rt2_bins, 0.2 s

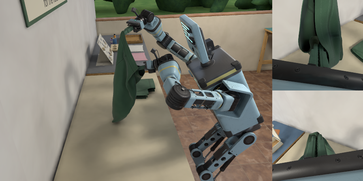R 615 -121 1412, 73 60 -34, 64 -77 1, 3. L 544 -27 1206, 84 -42 -33, -53 -76 -39, 2. Base. Camera 598 1358 1764, -3 -89 -46, -100 5 -3

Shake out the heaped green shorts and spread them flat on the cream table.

0 127 119 119 128 128 125 252 134 143 146 141 123 128 255 128 128 128
